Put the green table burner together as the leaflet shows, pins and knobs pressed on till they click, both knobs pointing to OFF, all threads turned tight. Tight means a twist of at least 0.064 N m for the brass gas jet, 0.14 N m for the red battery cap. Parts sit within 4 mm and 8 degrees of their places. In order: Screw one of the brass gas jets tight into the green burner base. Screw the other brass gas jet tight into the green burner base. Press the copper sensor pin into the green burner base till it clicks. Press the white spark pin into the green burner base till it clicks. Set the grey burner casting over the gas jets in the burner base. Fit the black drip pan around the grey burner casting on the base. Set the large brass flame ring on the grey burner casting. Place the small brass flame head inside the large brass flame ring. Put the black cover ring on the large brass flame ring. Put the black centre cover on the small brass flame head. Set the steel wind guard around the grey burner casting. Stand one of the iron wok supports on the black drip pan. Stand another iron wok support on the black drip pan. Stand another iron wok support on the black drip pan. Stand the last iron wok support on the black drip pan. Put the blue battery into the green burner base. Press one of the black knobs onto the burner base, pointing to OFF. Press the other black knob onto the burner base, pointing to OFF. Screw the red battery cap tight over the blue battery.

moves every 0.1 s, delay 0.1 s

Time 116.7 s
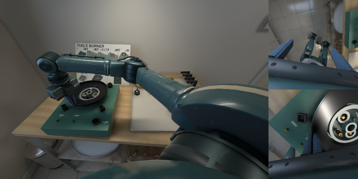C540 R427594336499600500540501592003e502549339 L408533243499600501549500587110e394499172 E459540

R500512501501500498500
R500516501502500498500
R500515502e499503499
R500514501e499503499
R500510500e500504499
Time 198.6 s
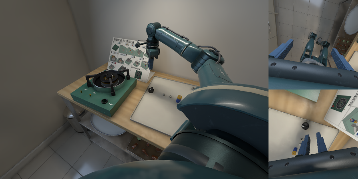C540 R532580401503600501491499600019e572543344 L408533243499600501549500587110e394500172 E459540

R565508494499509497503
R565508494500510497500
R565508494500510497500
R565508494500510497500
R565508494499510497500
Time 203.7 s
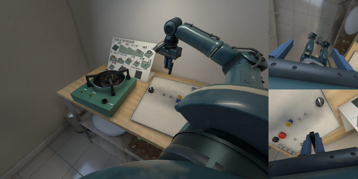C540 R548572389513599512432500574011e593540330 L408533243499600501549500587110e394499172 E459540

R435492498500474500500
R435492498500475500500e462501524
R435492498501475500500
R435492498501475500500
R435493497500474500500
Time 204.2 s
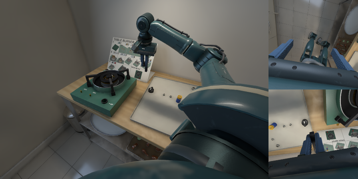C540 R513569388506599516406500534011e573541343 L408533243499600501549500587110e394499172 E459540

R435493497500474500500e454491513 Le500500499
R435492497501475501500e455486509
R435491497501475501500
R435492497501475500500
R435492497501475500500
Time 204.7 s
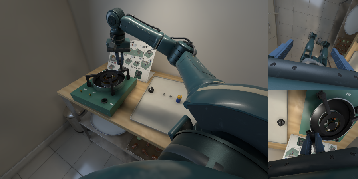C540 R479564387498599517401500488011e547537350 L408533243499600501549500587110e394499172 E459540

R436493497500475501500
R441493497500477501500
R448494498501480501500
R458495499501483500500
R468496499501487500500
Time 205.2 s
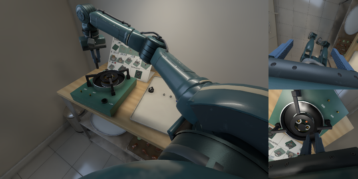C540 R448561385491599514414500448011e518531346 L408533243499600501549500587110e394499172 E459540

R482498500501493501500
hold
hold
R501499500
B501501499
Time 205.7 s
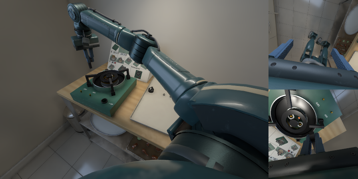C540 R441561385489598514419500441011e509529343 L408533243499600501549500587110e394499172 E459540

B508504492
B519510479
B533517464
B544522452
B551525444
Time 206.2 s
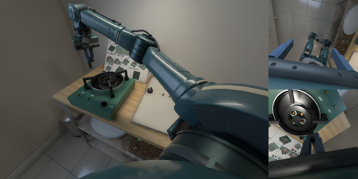C540 R441560385489598514419500441011e509529343 L408532243499600501549500587110e393499173 E459540

B554526441
B552526443
B545523450
B535518461
B523512474
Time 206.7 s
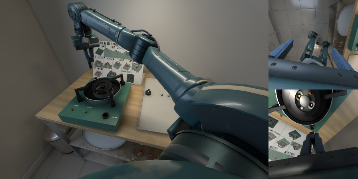C540 R441561385490599514419500441011e510529342 L408533243499600500549500587110e394499172 E459540

hold
hold
hold
hold
hold
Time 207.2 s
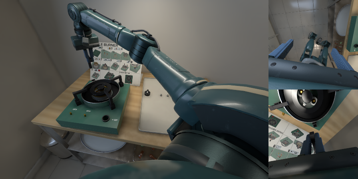C540 R441560385489598514419500441011e509529343 L408532243499600501549500587110e393499173 E459540

hold
hold
R500509499
R499520499
R498534499500499500500
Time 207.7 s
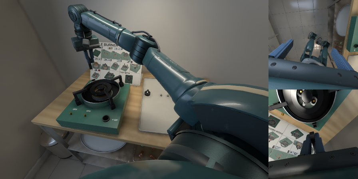C540 R441563385490598514419500441011e510530343 L408533243499600501549500587110e394499172 E459540

R497540498
R498536498
R499525499
R500512500
hold
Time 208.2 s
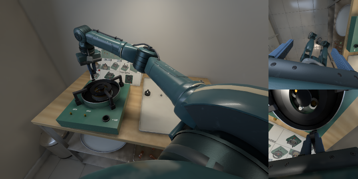C540 R440580384490599514420500440011e512540345 L408533243499600501549500587110e394499172 E459540

hold
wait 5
R499504500499500498500
R498509500497500497500
R498513500
R500514500
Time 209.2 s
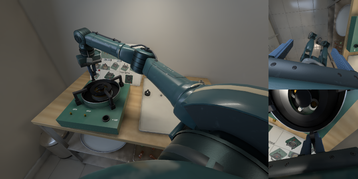C540 R440583384492599511420500440011e510541344 L408533243499600501549500587110e394499172 E459540

R501514500
R500512500
R500507500
R500502500
hold
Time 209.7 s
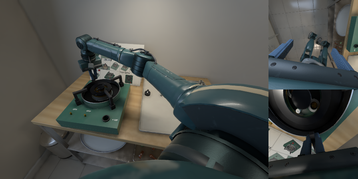C540 R440589384492599511420500440011e510544344 L408533243499600501549500587110e394499172 E459540

hold
R500500500500500500510
R500500500500500500508
hold
hold
R500498500
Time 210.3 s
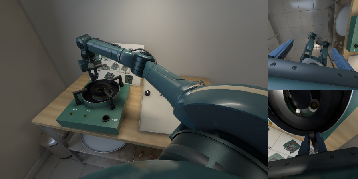C540 R440589384492599511420500440019e510544344 L408533243499600501549500587110e394499172 E459540

R500489500
R502477500
R511467498499502499500
R524464497499503499503e523484508
R543479496499506499500
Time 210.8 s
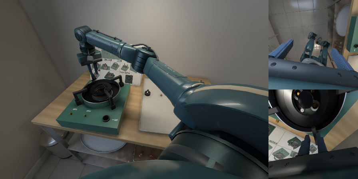C540 R443578384493599511419500442019e511540344 L408533243499600501549500587110e394499172 E459540

R558497495499508499500
R565509495498509499500
R566512494497509499504
R566513493497509499500
R566513493498509499500
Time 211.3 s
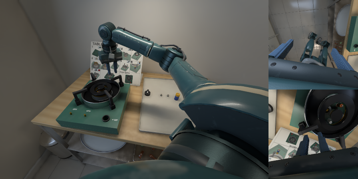C540 R474578381496599509411500454026e540543350 L408532243499600501549500587110e394499172 E459540

R566512493498510499500
R565513493497510499504e560500484
R565513493497509499500e559496479
R565512493497509499500
R565512494497509499500
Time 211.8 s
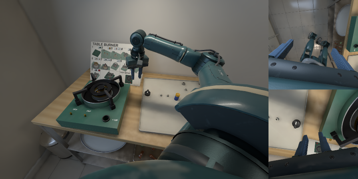C540 R505583378498600507405500468030e573545344 L408533243499600501549500587110e394499172 E459540

R565512494498509499504
R565512493498509499500
R565511493498509499500
R564511494498509500500
R564511494498509500503
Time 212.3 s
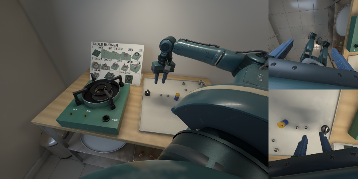C540 R543590374500600503401500486034e598539326 L408533243499600501549500587110e394499172 E459540

R562511494498509500500e524488464
R556511494498508499500
R539514496498505500500
R521516498499503500500
R507511500
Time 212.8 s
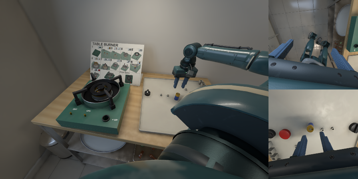C540 R569595371500600500400500499037e610532309 L408532243499600501549500587110e394499172 E459540

R502504500
hold
hold
R501511497
R502523495500500499500
R502527497
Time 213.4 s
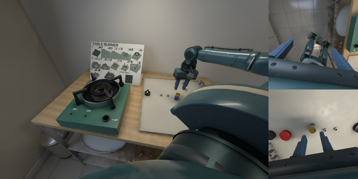C540 R571598371500600500400500500037e610532308 L408532243499600501549500587110e394499172 E459540

R500523500
R500514500
hold
hold
R500499500500500500492
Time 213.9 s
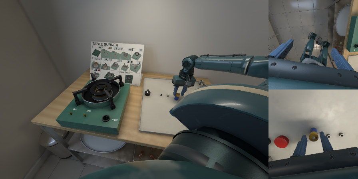C540 R572609369501600500400501500037e609532309 L408532243499600501549500587110e394499172 E459540

hold
hold
R500500500500500500492
hold
R500500500500500500492
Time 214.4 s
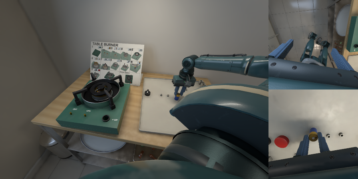C540 R572609369501600500400501500025e610532309 L408532243499600501549500587110e394499172 E459540

hold
R500500500500500500492
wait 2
R498489500
R495477498
R482468491
R466468484
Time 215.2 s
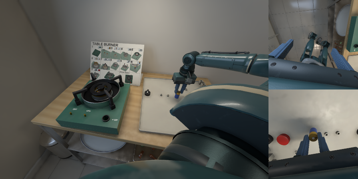C540 R570603369501600500400501500025e610531308 L408532243499600501549500587110e394499172 E459540

R451477478
R443488474
R439493472
R438494471500500501500
R438494471
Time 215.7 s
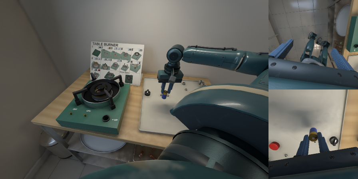C540 R542594356501600500400501500025e606534315 L408532243499600501549500587110e394499172 E459540

R439494472
R439494472e459520543
R439494472e449517542
R439493472
R439494471
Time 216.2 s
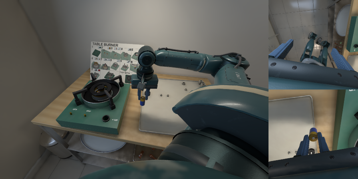C540 R510591341501600500400501500025e587543336 L408532243499600501549500587110e394499172 E459540

R438494471
R438493472
R441494473e430503514
R446495474500499501500e439490508
R460501481e457489503
